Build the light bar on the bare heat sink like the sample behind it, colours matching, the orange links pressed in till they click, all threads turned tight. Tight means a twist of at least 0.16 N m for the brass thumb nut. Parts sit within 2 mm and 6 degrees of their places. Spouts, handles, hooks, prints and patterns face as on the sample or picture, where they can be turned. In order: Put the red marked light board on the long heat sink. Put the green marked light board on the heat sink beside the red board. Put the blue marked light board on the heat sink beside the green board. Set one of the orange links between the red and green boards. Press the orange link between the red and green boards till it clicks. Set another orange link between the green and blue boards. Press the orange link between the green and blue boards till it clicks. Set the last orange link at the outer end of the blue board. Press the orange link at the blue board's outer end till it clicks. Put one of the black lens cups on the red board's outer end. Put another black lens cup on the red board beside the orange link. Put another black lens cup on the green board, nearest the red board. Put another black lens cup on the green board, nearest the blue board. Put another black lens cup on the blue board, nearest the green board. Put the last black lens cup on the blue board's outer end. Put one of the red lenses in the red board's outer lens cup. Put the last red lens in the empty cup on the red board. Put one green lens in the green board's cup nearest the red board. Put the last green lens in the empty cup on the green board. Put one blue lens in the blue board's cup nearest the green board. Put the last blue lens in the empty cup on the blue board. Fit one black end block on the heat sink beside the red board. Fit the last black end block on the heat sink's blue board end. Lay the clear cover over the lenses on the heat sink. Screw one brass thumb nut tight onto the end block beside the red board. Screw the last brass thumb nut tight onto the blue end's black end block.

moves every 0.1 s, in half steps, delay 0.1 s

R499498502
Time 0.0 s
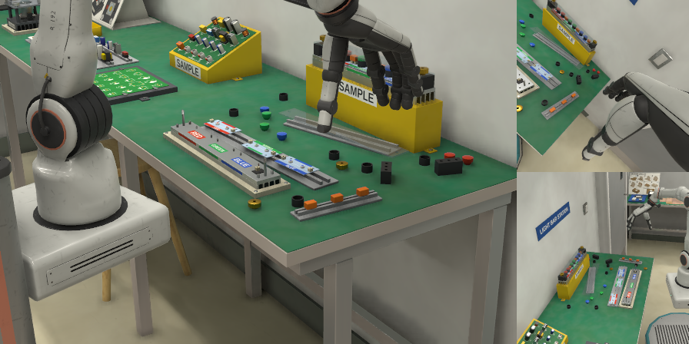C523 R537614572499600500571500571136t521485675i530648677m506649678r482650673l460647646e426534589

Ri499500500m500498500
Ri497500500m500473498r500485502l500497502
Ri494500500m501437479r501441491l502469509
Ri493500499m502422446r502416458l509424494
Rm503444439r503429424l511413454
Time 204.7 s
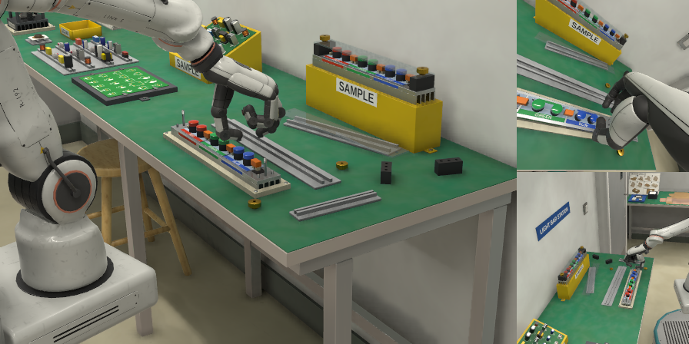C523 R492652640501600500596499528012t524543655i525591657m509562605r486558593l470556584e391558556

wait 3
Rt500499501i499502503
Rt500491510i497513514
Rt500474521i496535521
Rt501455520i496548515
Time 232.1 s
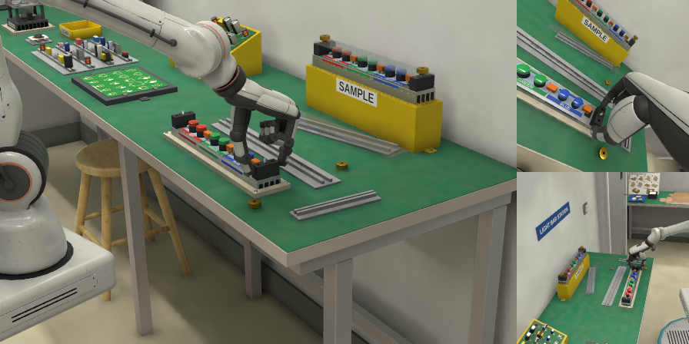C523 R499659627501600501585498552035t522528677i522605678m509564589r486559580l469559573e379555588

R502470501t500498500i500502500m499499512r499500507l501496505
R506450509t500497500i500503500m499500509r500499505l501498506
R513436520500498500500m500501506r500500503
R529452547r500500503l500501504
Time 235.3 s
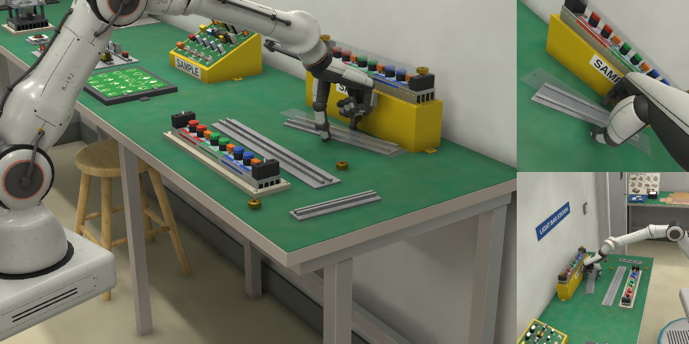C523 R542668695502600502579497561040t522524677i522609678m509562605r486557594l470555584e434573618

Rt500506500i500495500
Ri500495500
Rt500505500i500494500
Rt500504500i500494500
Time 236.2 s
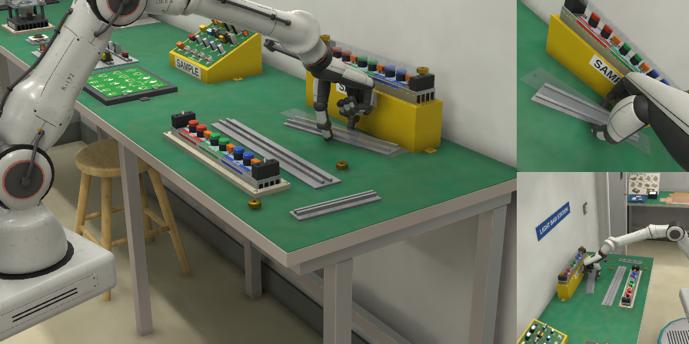C523 R542668695502600502579497561029t522531677i522601678m509562605r486557593l470555584e434573618

Ri502484496m500500495r500500496l501501496
Rt501518496i502482496m500500495r500500496l501501497
Rr500500496l501501497
Rm500500496r500501496l500501497
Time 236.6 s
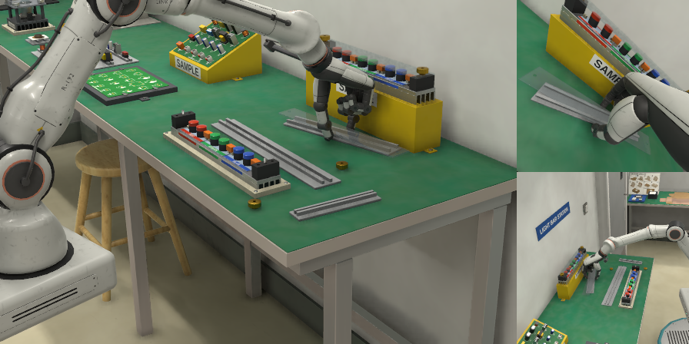C523 R542668695502600502579497561027t522533676i522600678m509561598r486557588l470557579e434573618

Rm500500496r499501496l500501497
hold
Rm500501496r499501496l500501497
hold
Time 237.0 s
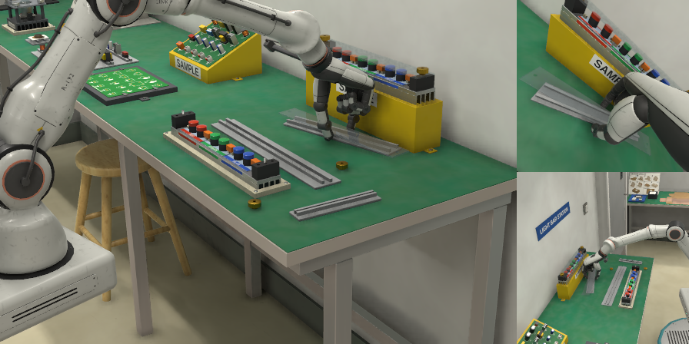C523 R542668695502600502579497561026t522533676i522600678m509561593r486558583l470558575e434573618

R498496499
Rm500502498r500502498l500501499
hold
hold
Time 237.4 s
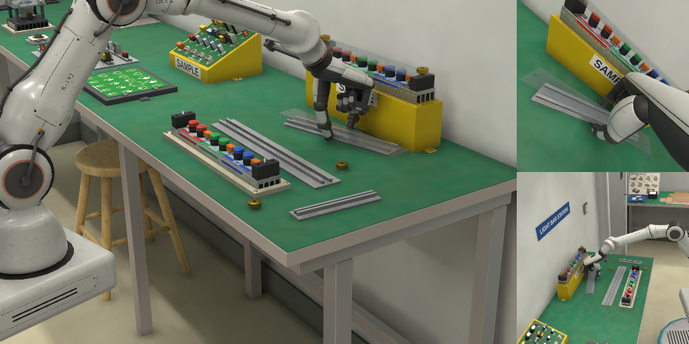C523 R542668695502600502579497561027t522533676i522600678m509563590r486559580l469559573e434573618

R498490499
R500480497
R500474497
R498478499
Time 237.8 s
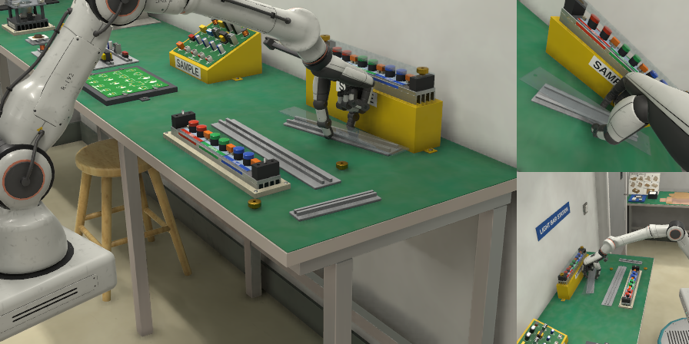C523 R542666695502600502579497561028t522533676i522600678m509564589r486560580l469560573e433572618

R498486499
hold
hold
R498498499
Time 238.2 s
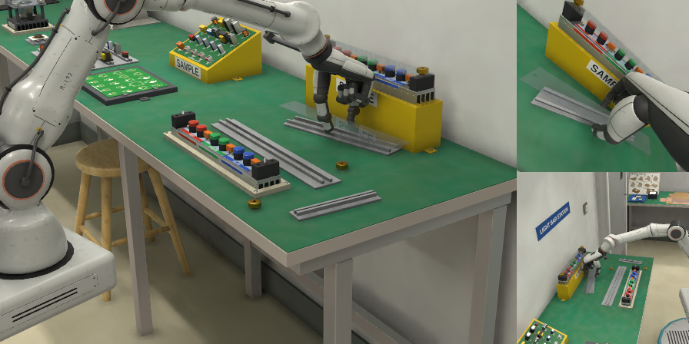C523 R542663695502600502579497561028t522533676i522600678m509564589r486560580l469560573e433572617

R498496499
R497482498
R489468494
R462464481500502500500
R431468468500504500500
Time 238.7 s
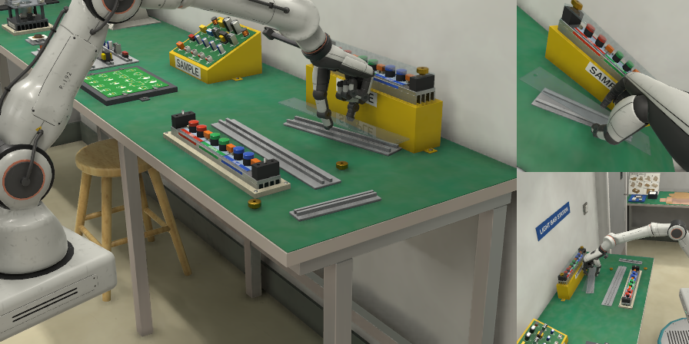C523 R541660695502600502579497561028t522533676i522600678m509564589r486560580l469560573e431571616

R411472458500504500500
R402478454499504502500
R398482453498504503500
R396484452498504503500
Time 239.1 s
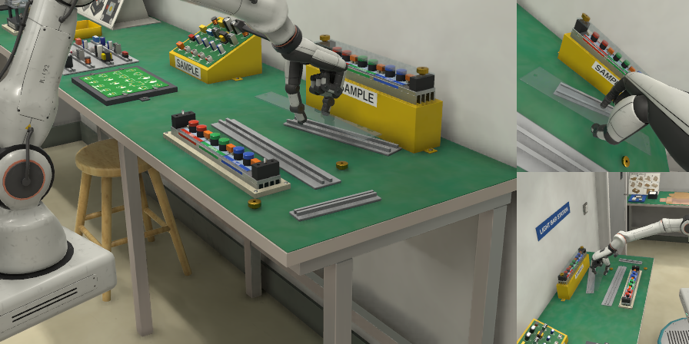C523 R524655687503600503581496559028t522533676i522600678m509564589r486560580l469560573e415561608

R396486452499504502500
R398486453498504503500
R396486452498504503500
R401486453498504503500
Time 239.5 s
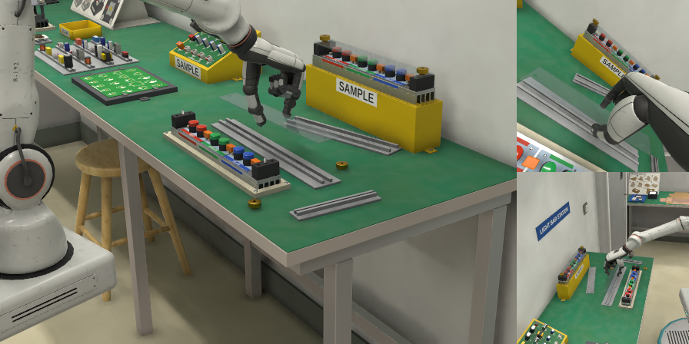C523 R502651676503600502583496556028t522533676i522600678m509564589r486560580l469560573e395555595

R402492454499504504500
R415498461499504504500
R436506472
R459510481
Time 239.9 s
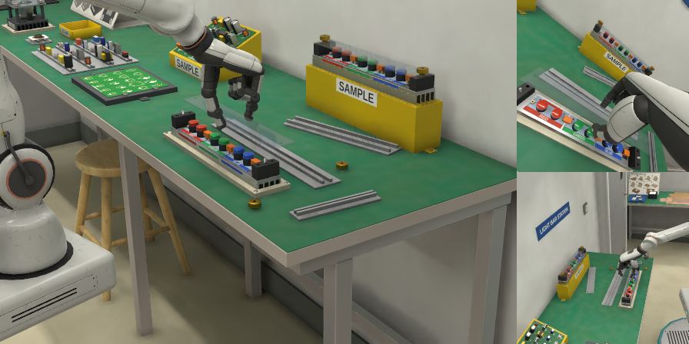C523 R482650667503600503585496553028t522533676i522600678m509564589r486560580l469560573e377555581

R480508490498500503500
hold
R500500500
hold
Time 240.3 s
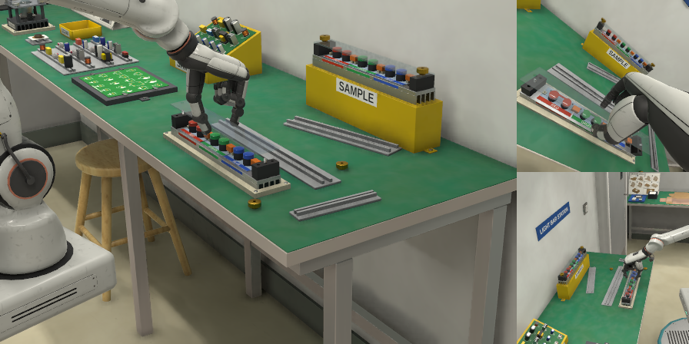C523 R476651664503600502585497552028t522533676i522600678m509564589r486560580l469560573e374556578

R500500500499500502500
R498502499
R498508499
R500512500
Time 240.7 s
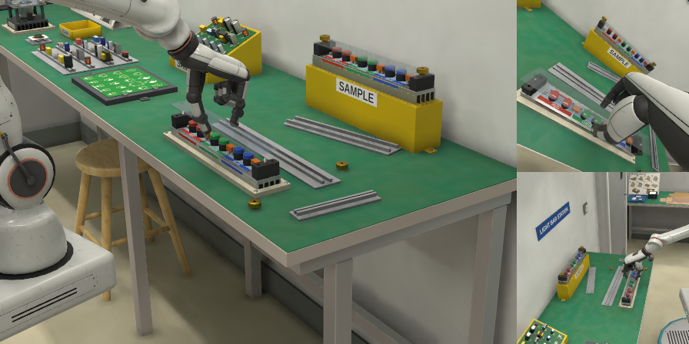C523 R476652664502600501585498552028t522533676i522600678m509564589r486560580l469560573e374556578

R500512500
R500514497
R500514497501500498500
R500514500
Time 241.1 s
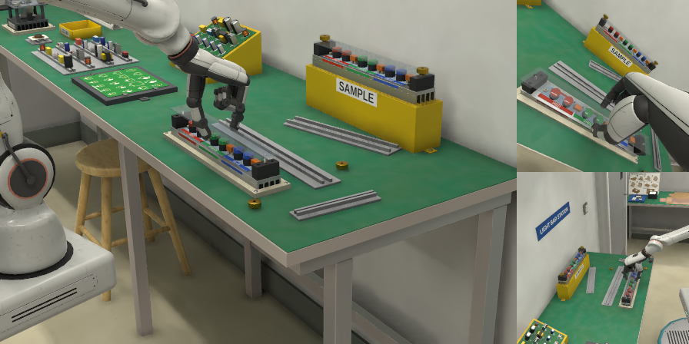C523 R476654664502600501585498552028t522533676i522600678m509564589r486560580l469560573e375556579

R500510500
R500506500
hold
hold
R500502497
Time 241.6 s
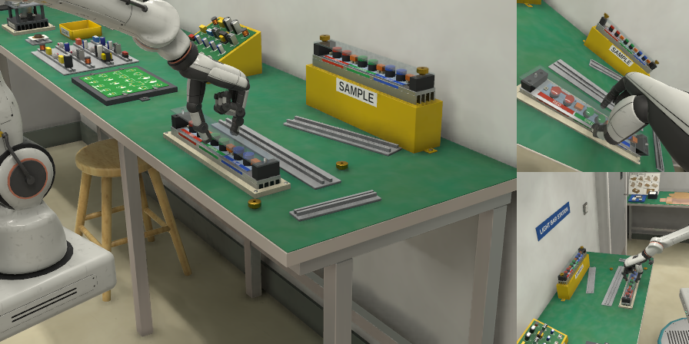C523 R476656664503600502585497552028t521533676i522600678m509564589r486560580l469560573e375556579

hold
hold
R500504497
R500506497
R500508497
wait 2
R501502498
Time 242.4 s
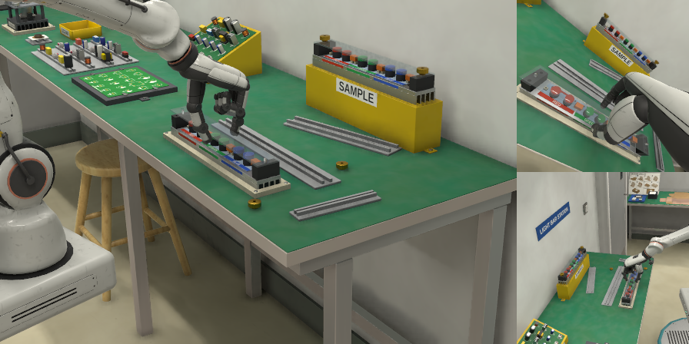C523 R476656664503600502585497553028t522533676i522600678m509564589r486560580l469560573e375556579

R501500498
R500498500500502500500
R500494500
R500494500
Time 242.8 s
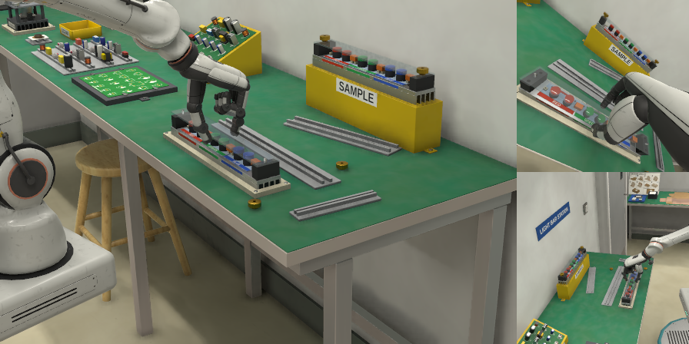C523 R476656664503600502586497552028t522533676i522600678m509564589r486560580l469560573e375556579

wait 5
R501500498
hold
hold
hold
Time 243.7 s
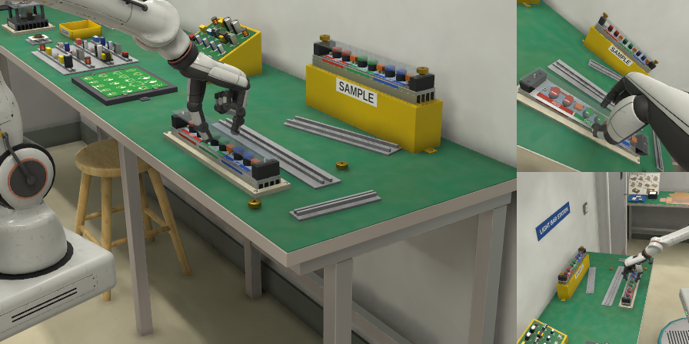C523 R476656664503600502586497552028t522533676i522600678m509564589r486560580l469560573e375556579

R500502500
R500506500
R500506500
R498506499
hold
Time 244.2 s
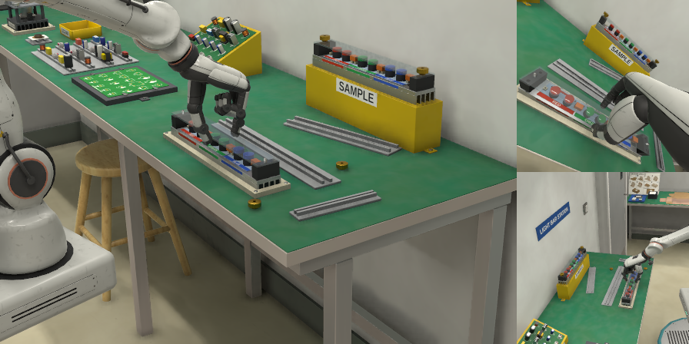C523 R476657665503600502585497552028t522533676i522600678m509564589r486560580l469560573e376556580

hold
R501502498t500513498i502487498
Rt500504499i501495499
Rt500499500i500501500
Rt500499500
Rt500498500i500502500
R500502500t500498500i500502500
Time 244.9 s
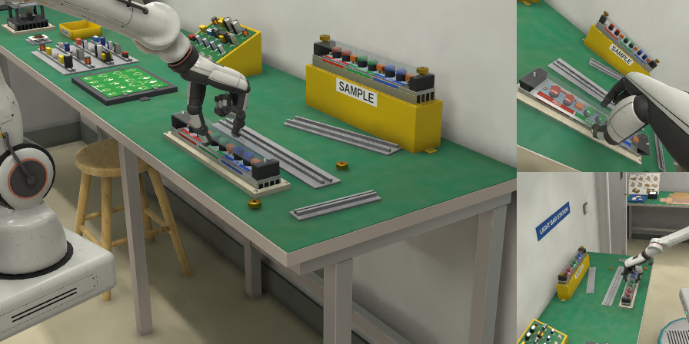C523 R476658664503600502586497552031t521531676i522602678m509564589r486560580l469560573e376556580

Rt500496500i500504500m500499502r500499502l500499502
Rm500499508r500496504l500500504
Rt500497500m500499508r500498508l500498505
R500496500i500501500m500500509r500499506l501497508
